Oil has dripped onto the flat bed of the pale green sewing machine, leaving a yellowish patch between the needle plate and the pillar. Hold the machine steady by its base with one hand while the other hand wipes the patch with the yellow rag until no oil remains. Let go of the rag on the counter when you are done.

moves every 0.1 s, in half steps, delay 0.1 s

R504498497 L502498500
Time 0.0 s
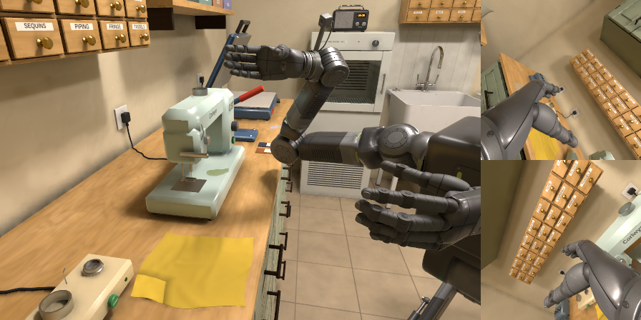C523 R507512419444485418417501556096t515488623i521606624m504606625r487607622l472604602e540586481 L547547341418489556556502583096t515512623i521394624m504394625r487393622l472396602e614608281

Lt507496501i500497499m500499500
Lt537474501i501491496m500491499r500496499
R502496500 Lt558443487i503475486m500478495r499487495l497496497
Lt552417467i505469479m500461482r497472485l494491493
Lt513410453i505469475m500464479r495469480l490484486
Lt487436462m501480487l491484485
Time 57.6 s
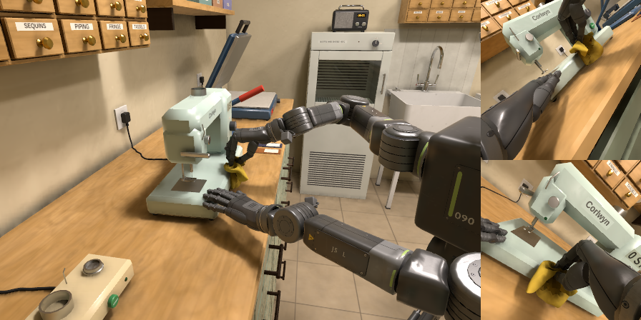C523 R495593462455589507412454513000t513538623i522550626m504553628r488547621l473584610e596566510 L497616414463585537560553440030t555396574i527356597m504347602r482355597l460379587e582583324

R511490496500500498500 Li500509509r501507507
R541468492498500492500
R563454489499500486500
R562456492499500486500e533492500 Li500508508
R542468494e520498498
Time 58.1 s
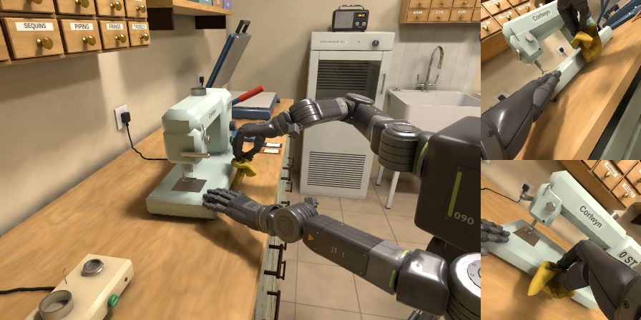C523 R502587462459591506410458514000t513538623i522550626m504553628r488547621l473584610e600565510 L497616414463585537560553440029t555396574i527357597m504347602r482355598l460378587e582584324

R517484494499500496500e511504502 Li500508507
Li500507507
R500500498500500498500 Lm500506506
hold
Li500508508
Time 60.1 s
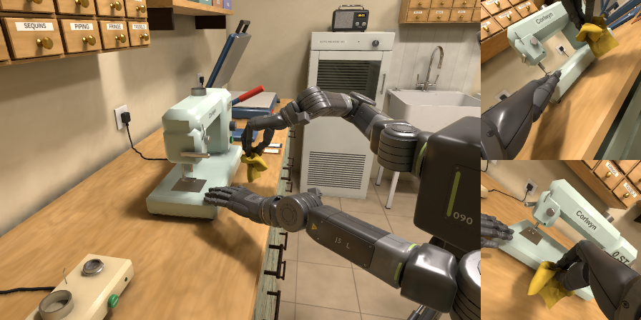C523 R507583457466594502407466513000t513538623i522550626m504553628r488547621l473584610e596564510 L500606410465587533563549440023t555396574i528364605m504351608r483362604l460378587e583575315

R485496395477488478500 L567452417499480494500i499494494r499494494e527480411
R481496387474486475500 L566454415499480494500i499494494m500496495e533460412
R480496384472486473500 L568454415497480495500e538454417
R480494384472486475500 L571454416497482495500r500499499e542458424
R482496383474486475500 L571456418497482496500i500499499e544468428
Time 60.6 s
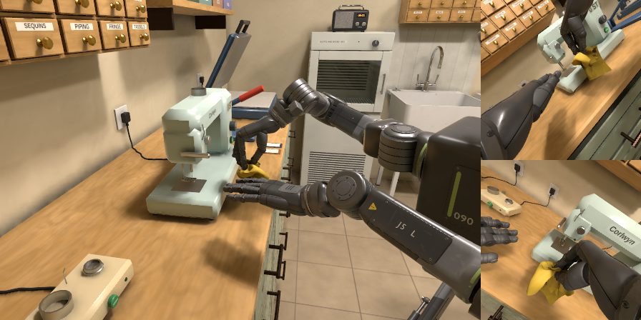C523 R504583432485597481401486508000t513538623i522550626m504553628r488547621l473584610e573564505 L515595391463589527573546450027t555396574i526357598m504351607r482356598l460378587e590569297

R480498384474486475500 L571456416497480495500e549466431
R473506395480486482500 L570454414497480495500e552468436
R464512411486488491500 L570454414499480494500e555478440
R462522432502492508500 L571456416499482494500
R461522447515496523500 L571456418497482495500
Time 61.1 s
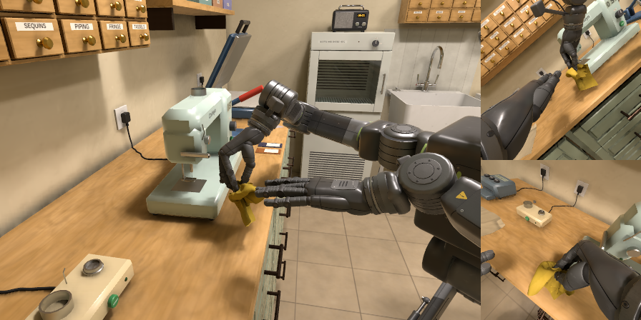C523 R498584405506593463400505497000t513538623i522550626m504553628r488547621l473584610e548567492 L532584369462590519582543462028t555396574i526356597m504351607r482355598l460378587e603562279

R459528457523498532500 L571454418497482495500
R454532462526498536500 L571454416497480495500
R450536465526496536500 L569456419497480495500
R450536467526496536500 L563460426497484496500e574470463
R453536471525498534500 L548468443497488496500e561474471
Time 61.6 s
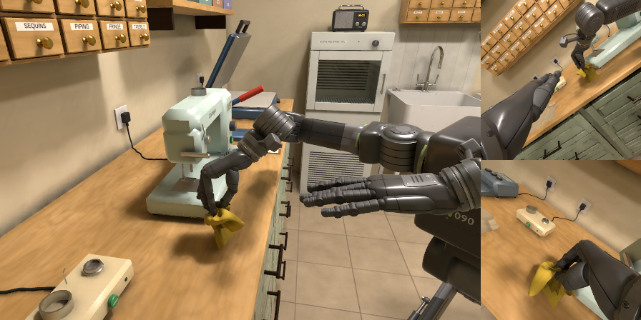C523 R484593393481596482403479491000t513538623i522550626m504553628r488547621l473584610e535573478 L551572347462592510589539478028t555396574i526356597m504351607r482355598l460378587e624554264

R458536472522498530500 L533478463499492496500
R460538473515498522500 L517488484500496498500
R462544475506500511500 L507496494
R473538479
R483530485500500502500
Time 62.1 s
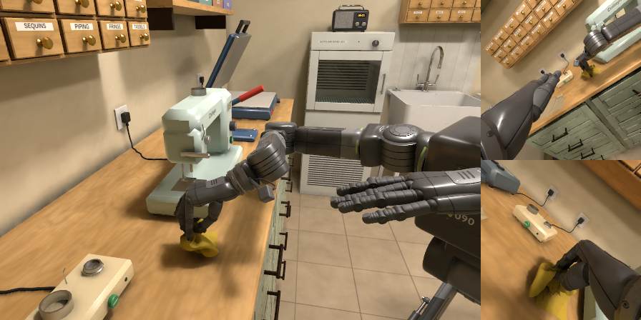C523 R473602388464593494408463486000t513538623i522550626m504553628r488547621l473584610e531577471 L556569340463593508591538482028t555396574i526356597m504351607r482355598l460378587e630552262

R494514493
R500504498
hold
hold
hold
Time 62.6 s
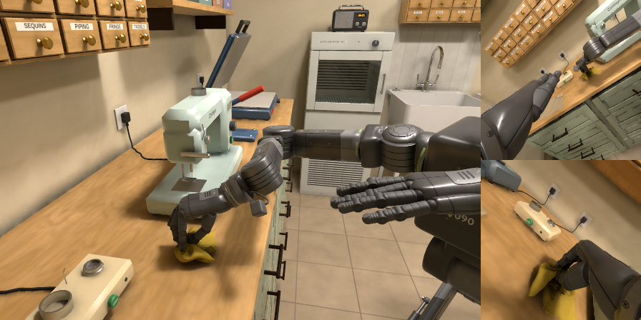C523 R470607386463593494408463486000t513538623i522550626m504553628r488547621l473584610e530579469 L556569340463593508591537482028t555396574i526356597m504351607r482355598l460378587e630552262

hold
R504496499
hold
R504496501
hold
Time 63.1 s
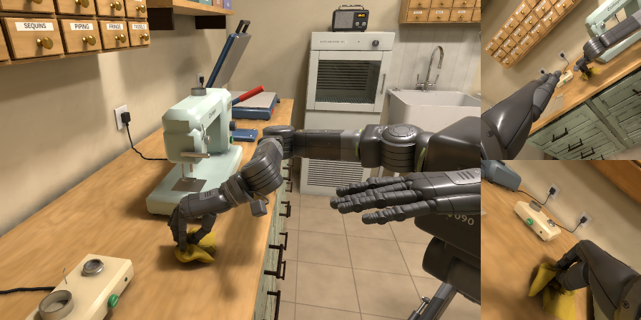C523 R470607386463593494408463486000t513538623i522550626m504553628r488547621l473584610e530579469 L556569340463593508591537482028t555396574i526356597m504351607r482355598l460378587e630552262

hold
hold
hold
Rt506533482i496477488m501485491r499502501
R504496499t503513494i499498498m500503497r499511502l500503500
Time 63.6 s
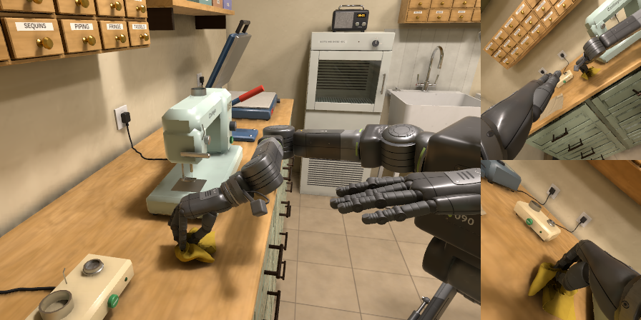C523 R471607386463593494408463486000t513538623i522550626m504553628r488547621l473584610e530579469 L556569340463593508591537482028t555396574i526356597m504351607r482355598l460378587e630552262

R504494499t502480502i500527502m500523500r498535502l500507499
Rt502464501i501542500m500533499r498541500l500509498
R502494500t501457501i499536499m500535498r500533499
R502494500t500475499i499521497m500521497r500514498
R502494500t500492499m500509498r501505499
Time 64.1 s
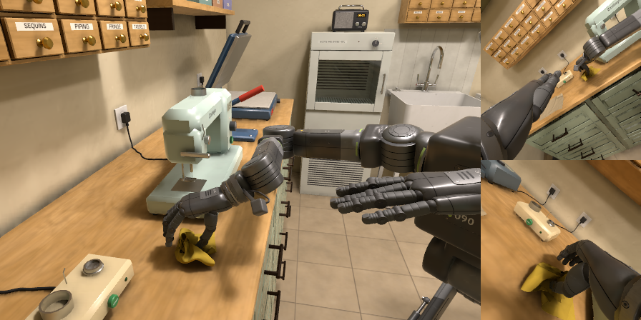C523 R471606386463593494408463486069t515504624i522589626m504587626r486589623l472593608e530579469 L556569340463593508591537482028t555396574i526356597m504351607r482355598l460378587e630552262

R502492500i500502500m500502500r501502499e497490496
R502490500
R502488500
R504480499
R504468499
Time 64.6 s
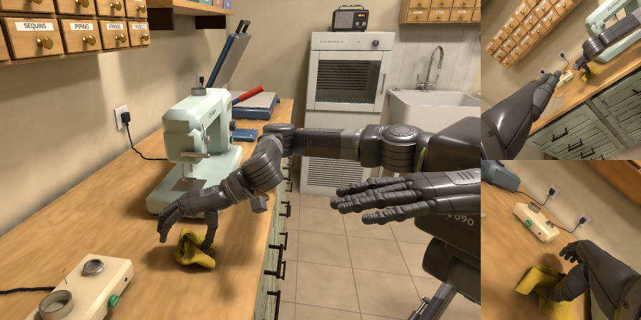C523 R470605386463593494408463486076t515501624i521592626m504592625r487592622l472593608e530578469 L556569340463593508591537482028t555396574i526356597m504351607r482355598l460378587e630552262

R505442497
R509418492
R519402484
R530398476
R540400465e476466454
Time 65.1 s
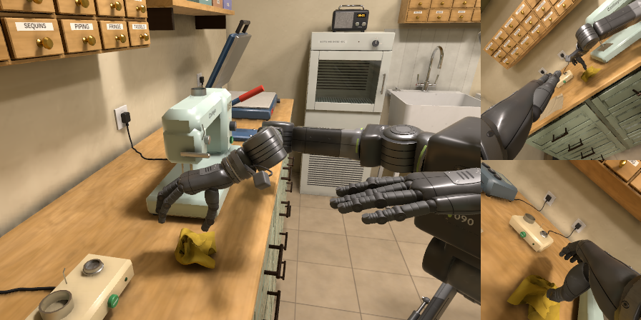C523 R473587384463593494408463486076t515501624i521592626m504592625r487592622l472593608e527573464 L556569340463593508591537482028t555396574i526356597m504351607r482355598l460378587e630552262

R543404463e477460448
R543410463e479460447
R540416465e483460446
R529438474
R519460484
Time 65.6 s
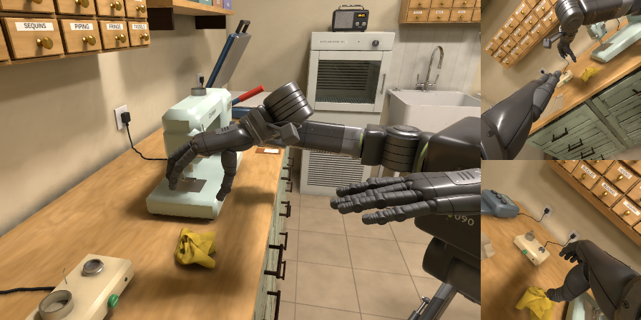C523 R482565375463593494408462486076t515501624i521592626m504592625r487592622l472593608e522563452 L556569340463593508591537482028t555396574i526356597m504351607r482355598l460378587e630552262

R511482494
hold
hold
hold
hold
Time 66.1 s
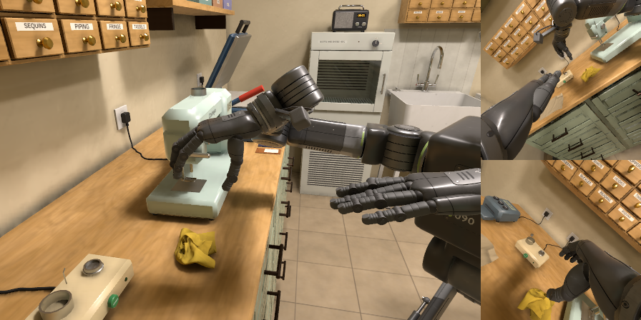C523 R484562374463593494408463486076t515501624i521592626m504592625r487592622l472593608e522562450 L556569340463593508591537482028t555396574i526356597m504351607r482355598l460378587e630552262

hold
hold
hold
hold
hold
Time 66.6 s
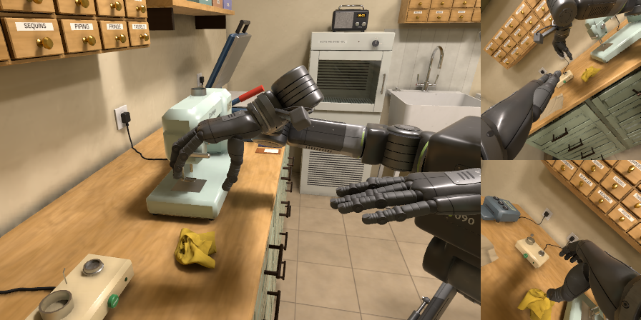C523 R484562374463593494408463486076t515501624i521592626m504592625r487592622l472593608e522562450 L556569340463593508591537482028t555396574i526356597m504351607r482355598l460378587e630552262

hold
hold
hold
hold
hold
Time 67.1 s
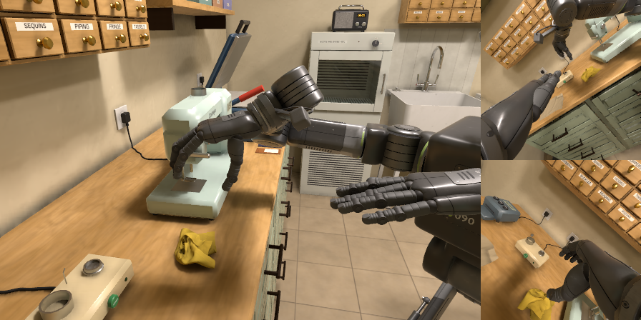C523 R484562374463593494408463486076t515501624i521592626m504592625r487592622l472593608e522562450 L556569340463593508591537482028t555396574i526356597m504351607r482355598l460378587e630552262

hold
hold
hold
hold
hold
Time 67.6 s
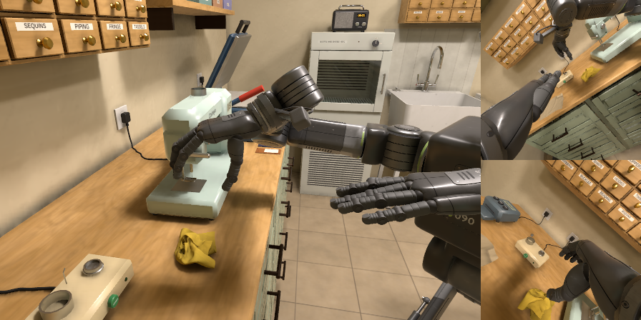C523 R484562374463593494408463486076t515501624i521592626m504592625r487592622l472593608e522562450 L556569340463593508591537482028t555396574i526356597m504351607r482355598l460378587e630552262

done
